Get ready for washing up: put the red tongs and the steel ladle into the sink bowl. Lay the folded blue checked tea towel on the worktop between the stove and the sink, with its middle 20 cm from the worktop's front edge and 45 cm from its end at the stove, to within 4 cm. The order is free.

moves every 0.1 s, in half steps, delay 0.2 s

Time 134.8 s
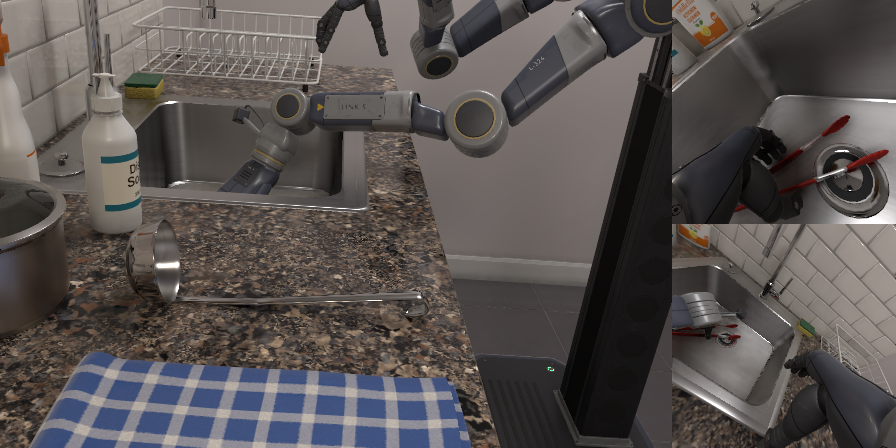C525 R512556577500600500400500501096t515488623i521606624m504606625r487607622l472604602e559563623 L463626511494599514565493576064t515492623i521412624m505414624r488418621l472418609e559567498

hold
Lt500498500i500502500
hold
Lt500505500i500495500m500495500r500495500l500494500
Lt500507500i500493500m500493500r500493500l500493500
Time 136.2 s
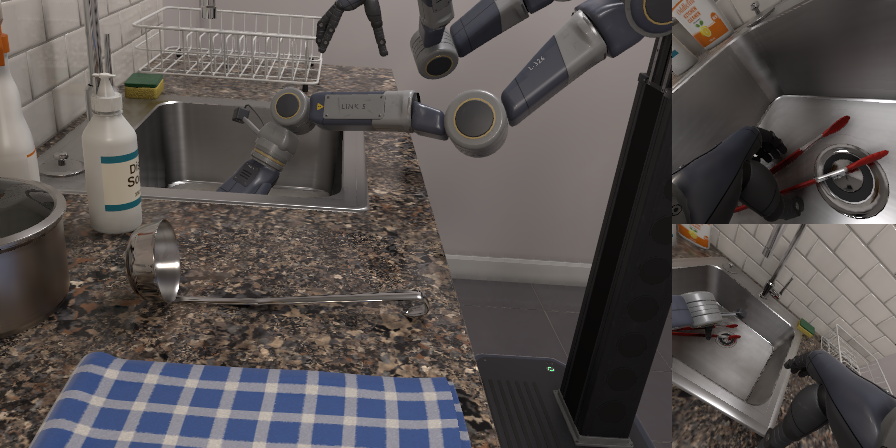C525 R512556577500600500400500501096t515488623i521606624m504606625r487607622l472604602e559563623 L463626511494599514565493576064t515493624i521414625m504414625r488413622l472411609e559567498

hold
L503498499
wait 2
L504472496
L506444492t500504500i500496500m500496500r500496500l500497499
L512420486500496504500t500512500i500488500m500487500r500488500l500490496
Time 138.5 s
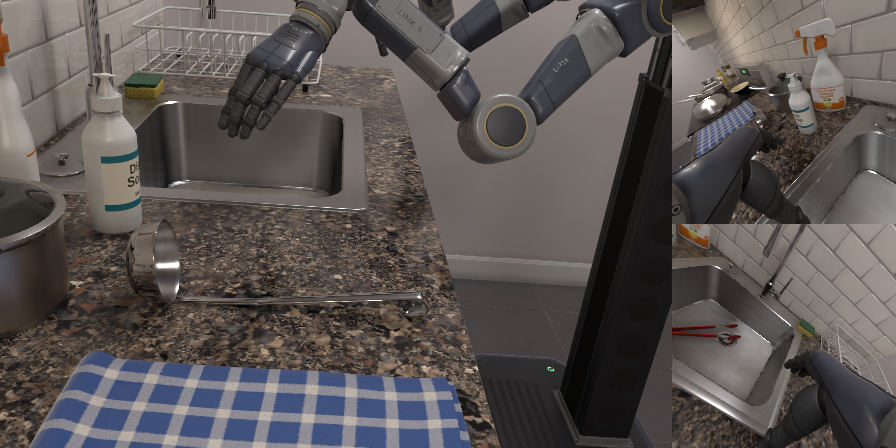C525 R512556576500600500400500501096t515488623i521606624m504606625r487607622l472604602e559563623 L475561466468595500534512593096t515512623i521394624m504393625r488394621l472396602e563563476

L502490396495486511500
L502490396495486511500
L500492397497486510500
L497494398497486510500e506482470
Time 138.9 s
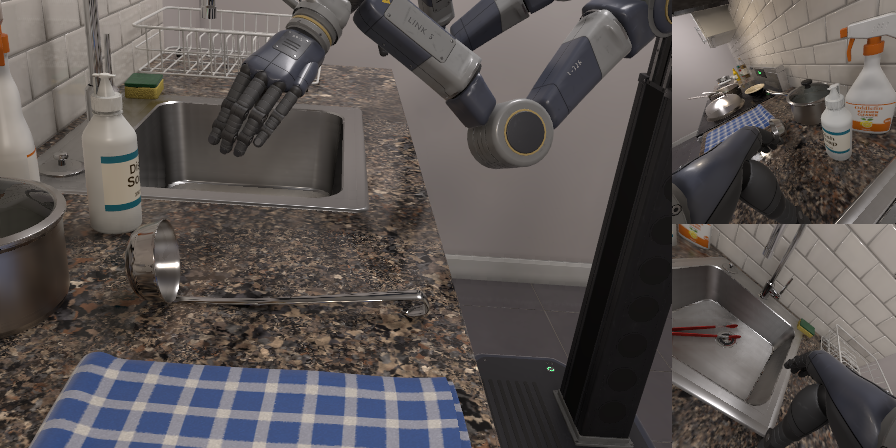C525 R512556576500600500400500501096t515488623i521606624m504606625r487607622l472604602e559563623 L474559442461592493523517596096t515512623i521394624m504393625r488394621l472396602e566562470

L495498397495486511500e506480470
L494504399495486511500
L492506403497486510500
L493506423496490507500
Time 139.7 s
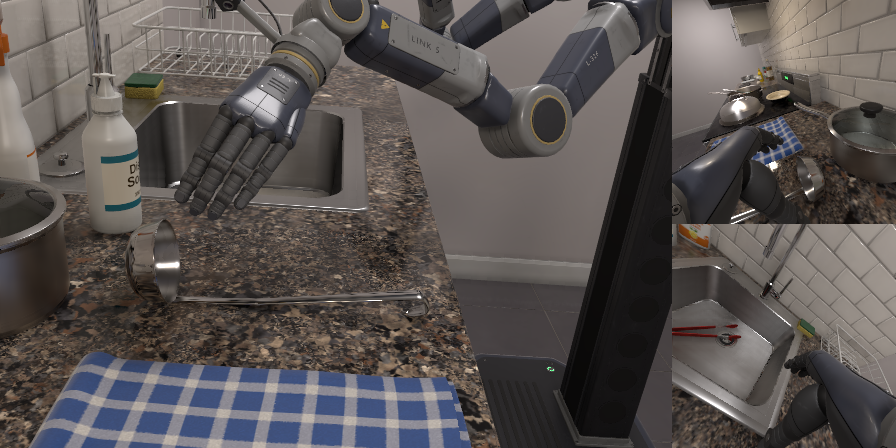C525 R512556576500600500400500501096t515488623i521606624m504606625r487607622l472604602e559563623 L471561403453586482504522597096t515512623i521394624m504393625r488394621l472396602e566554461

hold
hold
hold
hold
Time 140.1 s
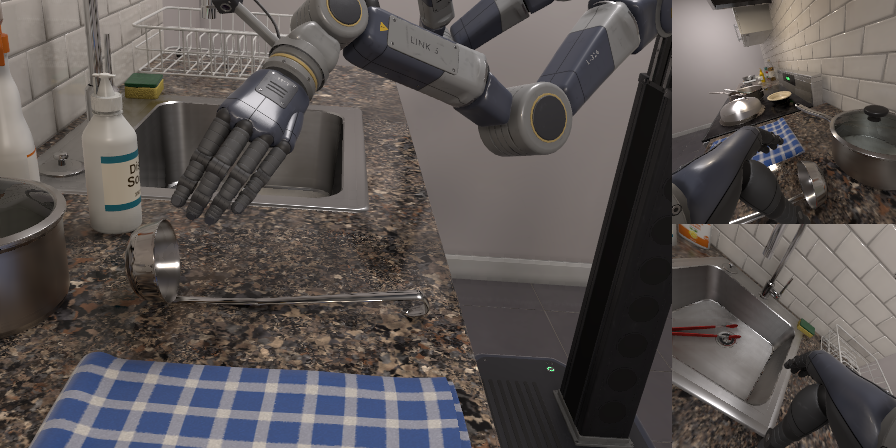C525 R512556576500600500400500501096t515488623i521606624m504606625r487607622l472604602e559563623 L471561403452586482503522597096t515512623i521394624m504393625r488394621l472396602e566554461

L502496505
hold
hold
hold
L495514497
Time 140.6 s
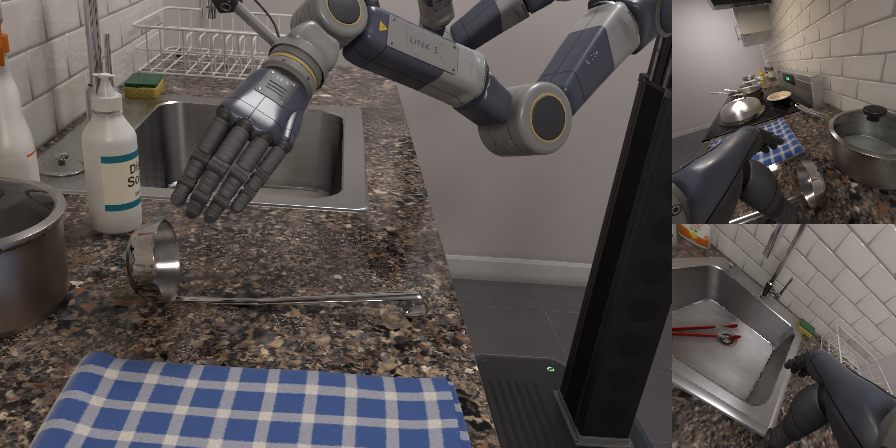C525 R512556576500600500400500501096t515488623i521606624m504606625r487607622l472604602e559563623 L471560403452586482503522597096t515512623i521394624m504393625r488394621l472396602e565554461

L485530495
L477544493
L473552491
L472552493
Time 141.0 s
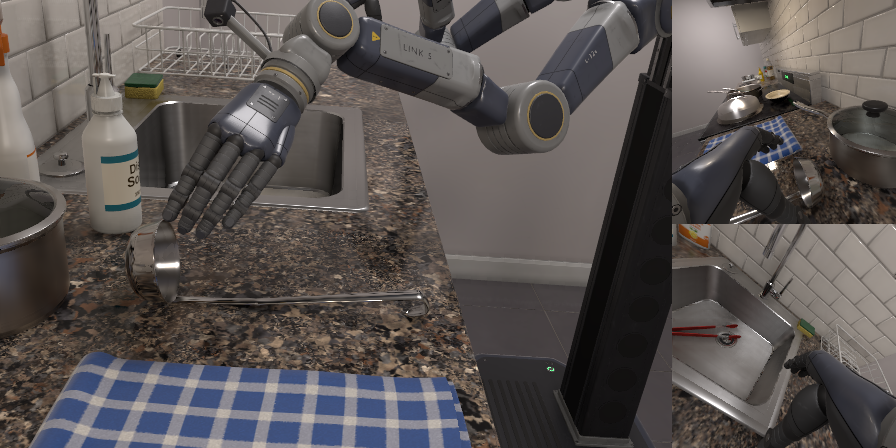C525 R512556576500600500400500501096t515488623i521606624m504606625r487607622l472604602e559563623 L467567402453586482503522597096t515512623i521394624m504393625r488394621l472396602e564553462

L477544493
L482532496
L488524496
L496510500
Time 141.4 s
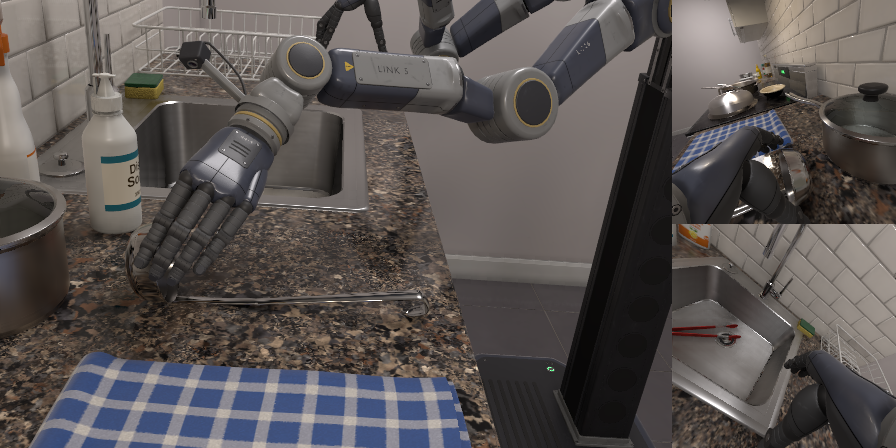C525 R512556576500600500400500501096t515488623i521606624m504606625r487607622l472604602e559563623 L461577400453586482504522597096t515512623i521394624m504393625r488394621l472396602e560549464

hold
hold
Lt500491501i500504501m500504500r500505500l500503502
Lm500505500
Lt500492501i500505501r500505500l500503502
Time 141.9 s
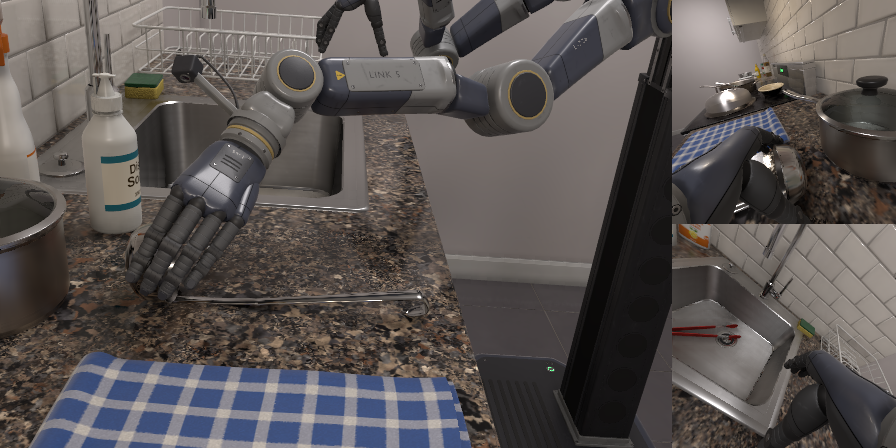C525 R512556576500600500400500501096t515488623i521606624m504606625r487607622l472604602e559563623 L460579399452586482503522597096t515512623i521394624m504393625r488394621l472396602e559548464

Lt500494500i500506500m500505500r500505500l500504502
Lt500494500m500505500r500506500
Lt500494500i500504500m500505500r500505500l500503502
Lt500493500i500505500m500505500r500506500
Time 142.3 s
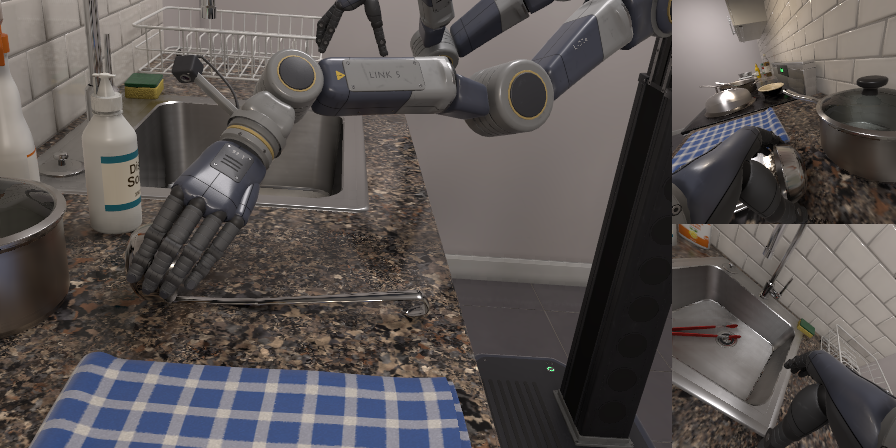C525 R512556576500600500400500501096t515488623i521606624m504606625r487607622l472604602e559563623 L460579399452586482503522597085t515501624i521403626m504400625r488401621l472401605e559548464

Lt500493500i500505500m500505500r500506500l500502501
Lt500493500i500501500m500505500r500505500l500505502
Lt500498500i500499500m500501500r500505500l500505502
Lt500486500i500508501m500503500r500502500l500505502
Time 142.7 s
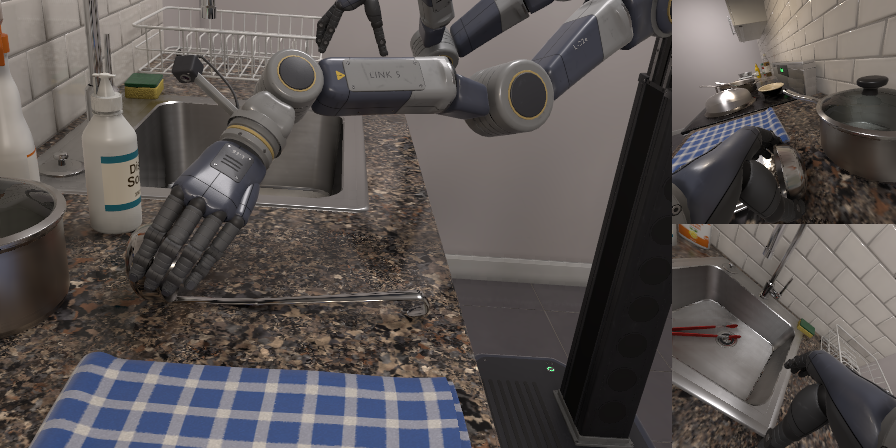C525 R512556576500600500400500501096t515488623i521606624m504606625r487607622l472604602e559563623 L460579399452586482503522597075t515496624i521406625m504405625r488408621l472404607e559548464

Lt501472498i500517501m500507500
L504494502t502461494i500522500m500511500
L504478504
L506458505i499522499m500512499
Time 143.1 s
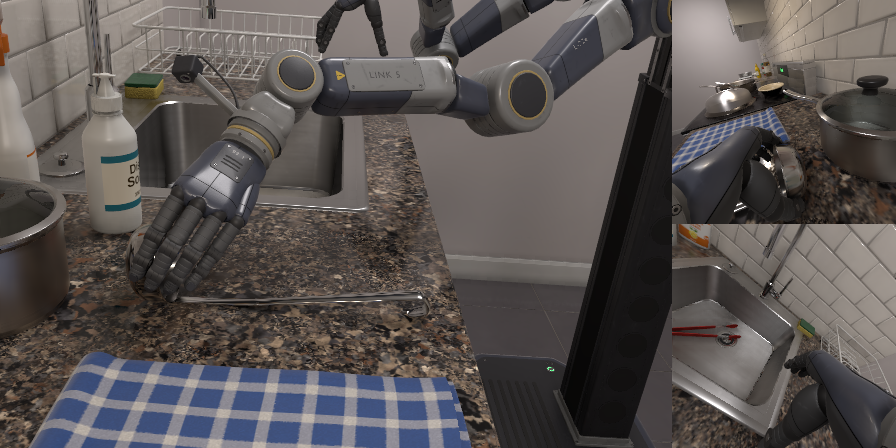C525 R512556576500600500400500501096t515488623i521606624m504606625r487607622l472604602e559563623 L460579399452586482503522597072t515493624i521407625m504405625r488411621l472409609e559548464

L508440511t503464493i499522500
L511432514t503464492i499523499m500515499r500505500l500502500
L511440514
L510456512
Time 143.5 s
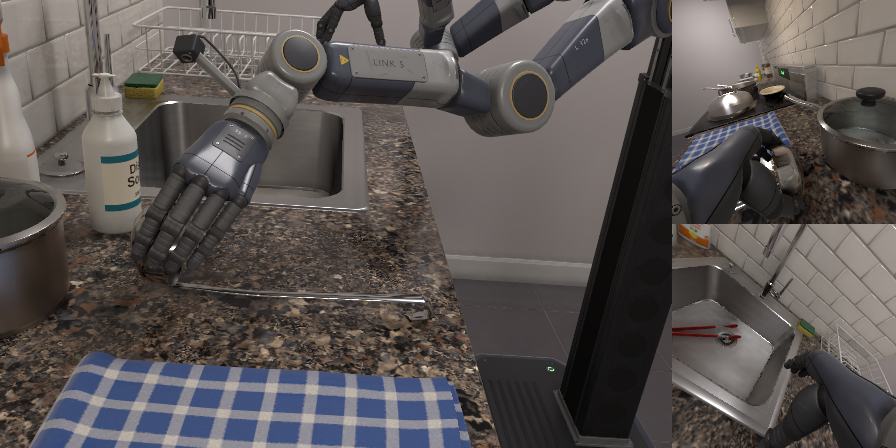C525 R512556576500600500400500501096t515488623i521606624m504606625r487607622l472604602e559563623 L461570401452586482503522597069t515490625i521408625m504405625r488411621l472410609e560548464

L507476508
Lm501514499r500498500
hold
hold
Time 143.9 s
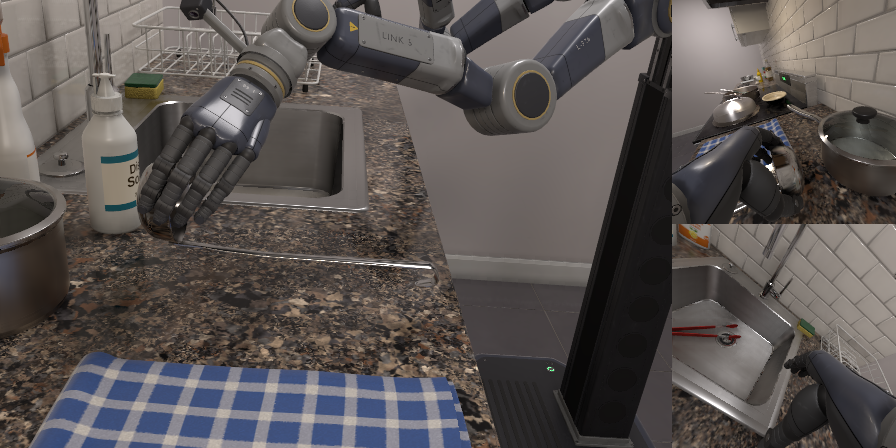C525 R512556576500600500400500501096t515488623i521606624m504606625r487607622l472604602e559563623 L462563402452586482503522597069t515491625i521408625m503406625r488416621l472412609e560548463

L502494528501506498500r500501500e503504499
L501494556504512497500r500503500
L501492583506518496500
L501492601506522496500r500499500
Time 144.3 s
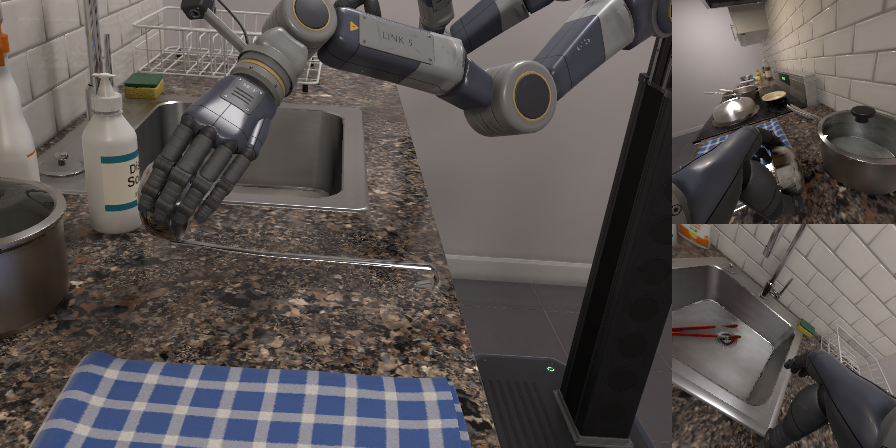C525 R512556576500600500400500501096t515488623i521606624m504606625r487607622l472604602e559563623 L462562406452586484506522597069t515491625i521408625m504406625r488415621l472412609e561550464

L500492607507522495500
L500494609507524495500
L500492609507524495500e499516520
L500492609507524495500r500501500e497512519
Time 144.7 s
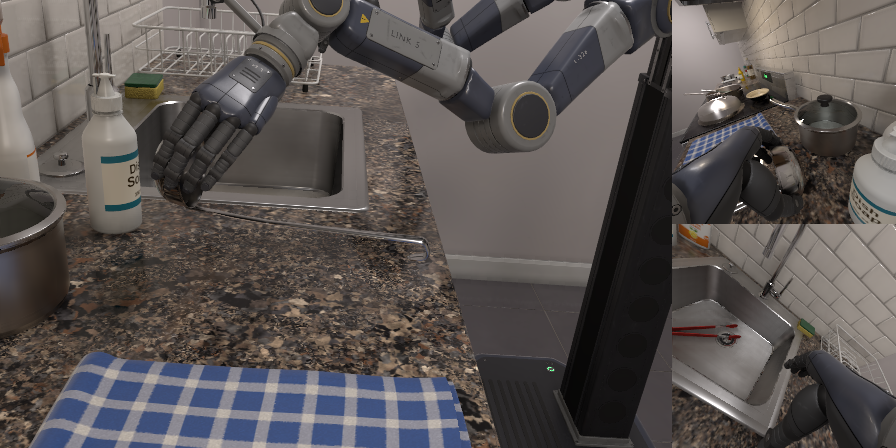C525 R512556576500600500400500501096t515488623i521606624m504606625r487607622l472604602e559563623 L462561428453588496522516596069t515491625i521408625m504406625r488415621l472412609e562557469

L500494609507524495500e494510521
L500494609507524495500e492508525
L500494607507524495500e490504524
L500496609509524495500
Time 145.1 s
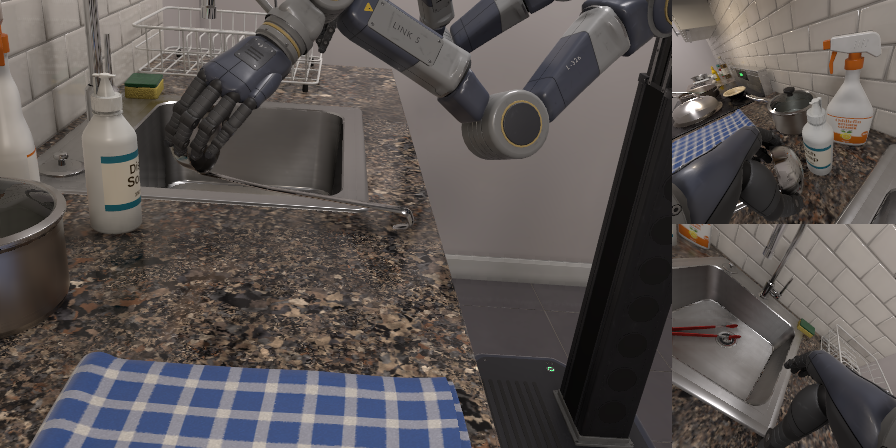C525 R512556576500600500400500501096t515488623i521606624m504606625r487607622l472604602e559563623 L462561449456590507537511592069t515491625i521408625m504406625r488415621l472412609e562559472

L500498607509524495500r500499500
L499498606507524495500
L499498606507524495500
L498498608507524495500
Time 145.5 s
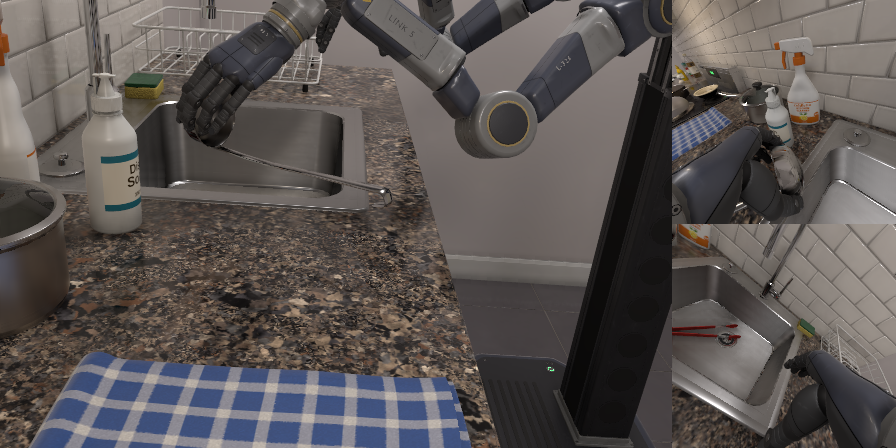C525 R512556576500600500400500501096t515488623i521606624m504606625r487607622l472604602e559563623 L461561476463590521556504583069t515491625i521408625m504406625r488415621l472412609e559561479

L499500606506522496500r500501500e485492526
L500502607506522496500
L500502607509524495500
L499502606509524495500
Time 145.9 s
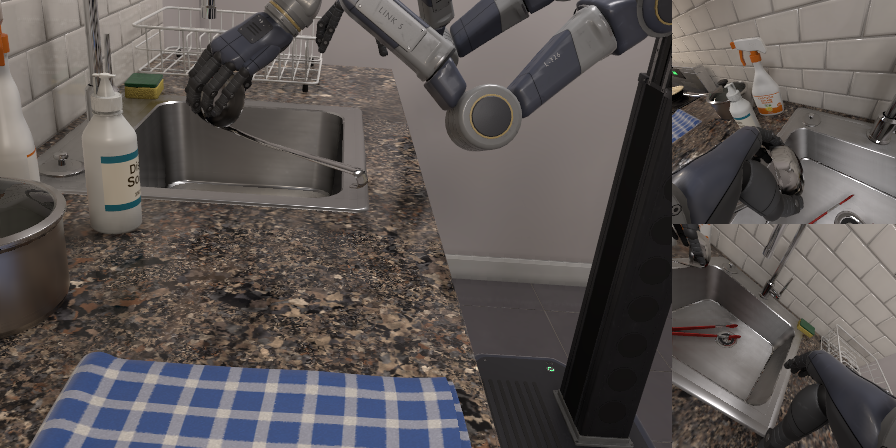C525 R512556577500600500400500501096t515488623i521606624m504606625r487607622l472604602e559563623 L461561500470590531569498572069t515491625i521408625m504406625r488415621l472412609e557560486

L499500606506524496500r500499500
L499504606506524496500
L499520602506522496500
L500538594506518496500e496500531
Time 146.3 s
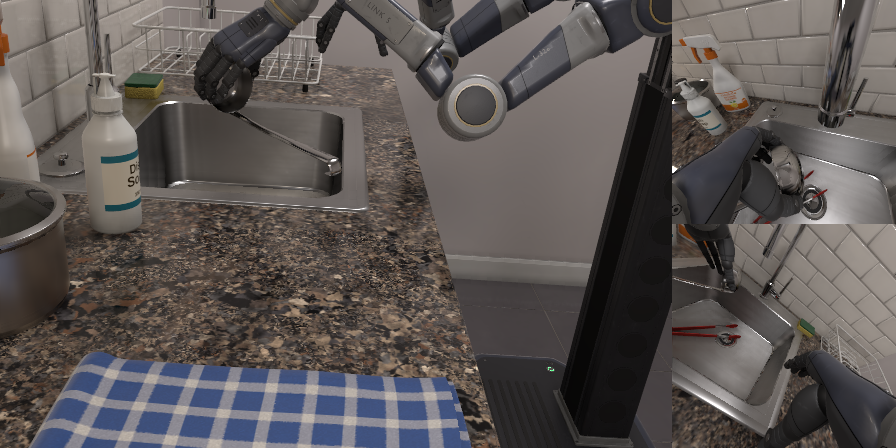C525 R512556577500600500400500501096t515488623i521606624m504606625r487607622l472604602e559563623 L460562524480589541581491558069t515490625i521408625m504406625r488415621l472412609e553558494

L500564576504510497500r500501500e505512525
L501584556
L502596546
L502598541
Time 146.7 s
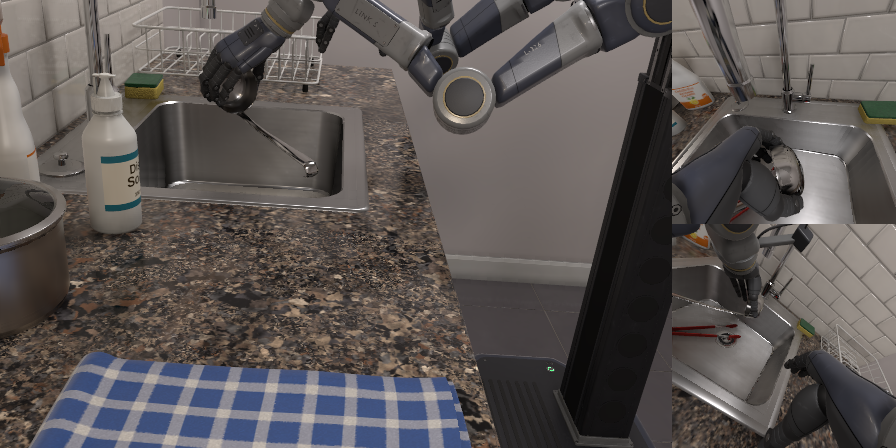C525 R512556577500600500400500501096t515488623i521606624m504606625r487607622l472604602e559563623 L460573543487588546587487548069t515490625i521408625m504406625r488415621l472412609e554561500

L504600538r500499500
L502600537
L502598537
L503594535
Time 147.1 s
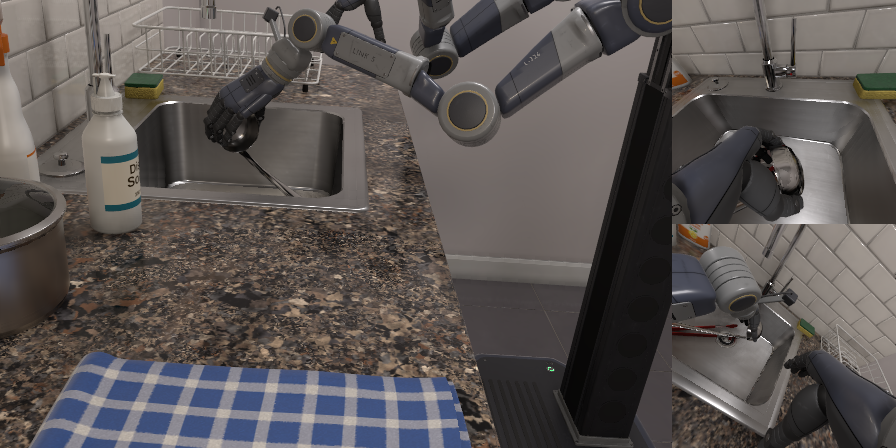C525 R512556577500600500400500501096t515488623i521606624m504606625r487607622l472604602e559563623 L460593551487588546587487549069t515490625i521408625m504406625r488415621l472412609e558566504

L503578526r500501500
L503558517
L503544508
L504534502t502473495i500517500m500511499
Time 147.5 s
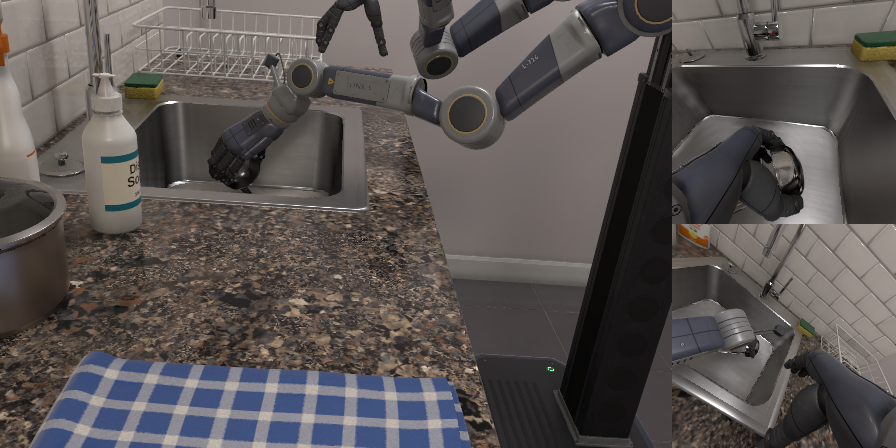C525 R512556577500600500400500501096t515488623i521606624m504606625r487607622l472604602e559563623 L460613558487588546587487548069t515490625i521408625m504406625r488415621l472412609e560568509

L503518499t500491499i500506500m500504500
Lt500501500i500499500m500499500r500498500l500499500
Lt500501500i500498500m500497500r500496500l500498500
Lt500502500i500497500m500496500r500494500l501499500
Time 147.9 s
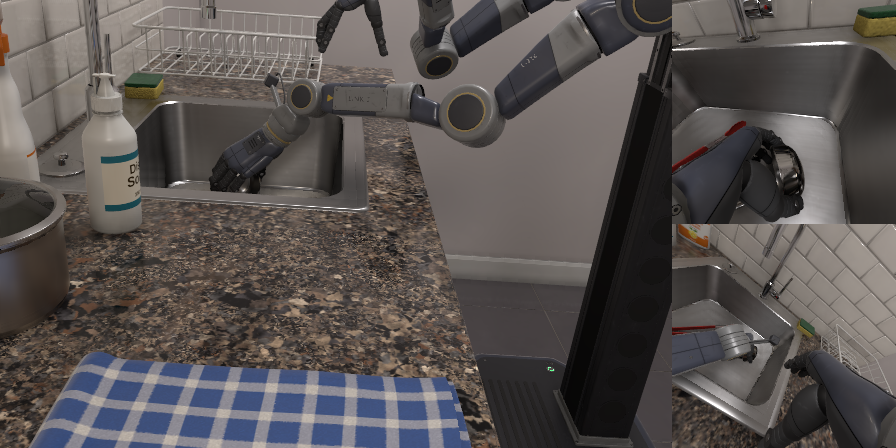C525 R512556577500600500400500501096t515488623i521606624m504606625r487607622l472604602e559563623 L460621559487588546586487549070t515492624i521408625m504406625r488417621l472412609e560568511

Lt500503500i500496500m500496500r500493500l500497499
Lt500515499i499489499m500491500r500484500l500490496
Lt500513500r500483500
Lt500509500m500494500r500484499
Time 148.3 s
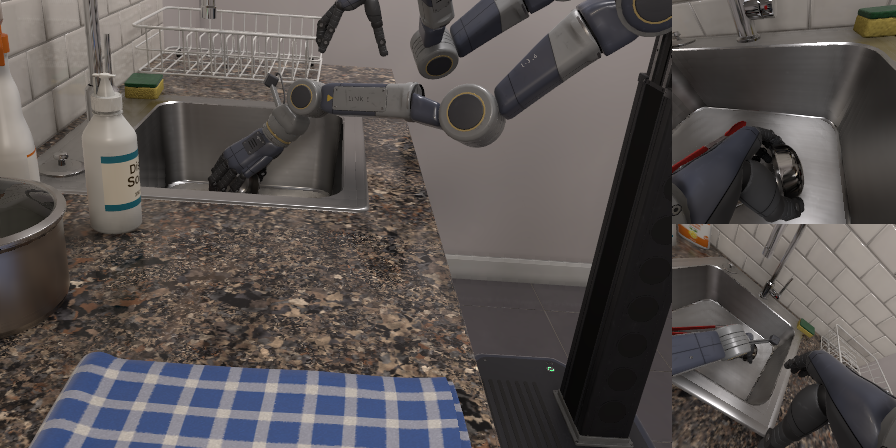C525 R512556577500600500400500501096t515488623i521606624m504606625r487607622l472604602e559563623 L460621559487588546586488549077t515494624i521403625m504401625r488413621l473410609e560568511

Lm500498500r500496500
Lt500499500i500502500m500502500r500502500
Li501502501m500505500r500504501
Lm500507500
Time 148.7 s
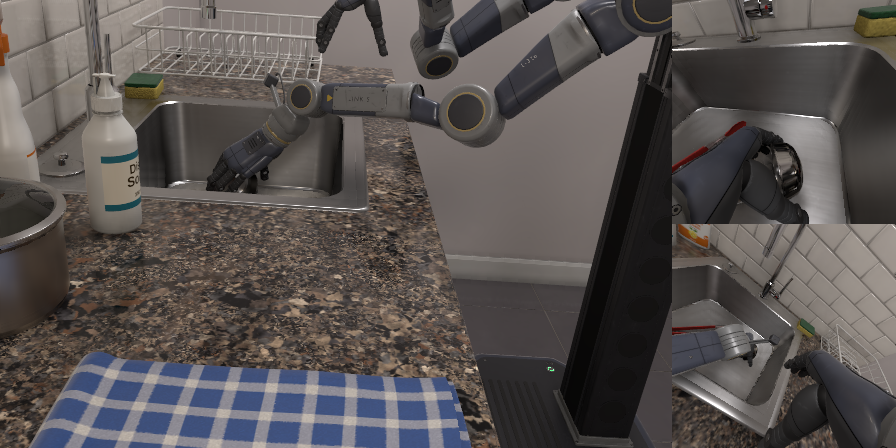C525 R512556577500600500400500501096t515488623i521606624m504606625r487607622l472604602e559563623 L460621559487588546586488549096t515507624i521394624m504393625r488396621l472400605e560568511

hold
Lt500505499i500499500m500497500r500495500l500496498
Lt500507499m500494500r500493500l499495497
hold
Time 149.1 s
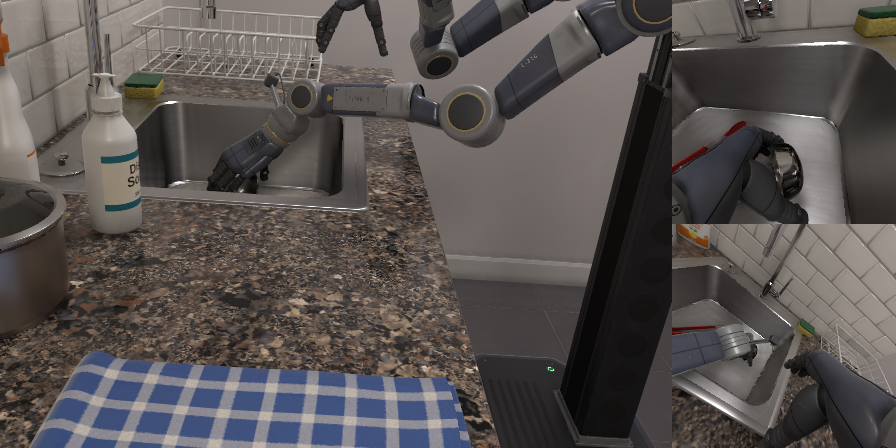C525 R512556577500600500400500501096t515488623i521606624m504606625r487607622l472604602e559563623 L460621559487588546586488549093t515506624i521395625m504400625r488400622l472400605e560568511

hold
Ll500498499
hold
hold
